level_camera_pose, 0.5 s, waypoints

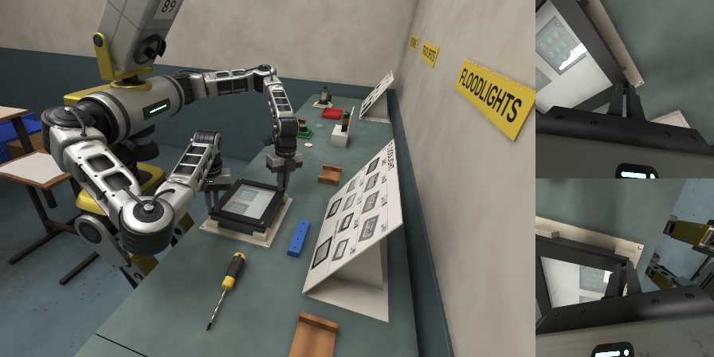R -143 496 668, 1 100 0, -99 1 -15, 8. L 69 497 802, -1 100 0, 89 0 45, 8. Base. Camera 566, 2 50 86, 100 -4 0
R464624417501600500401501485008 L517624451499600500589500545008 B500500500

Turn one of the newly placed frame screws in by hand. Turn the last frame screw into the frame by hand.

R464624417500600500401500485020 L517624450500600500589500545020
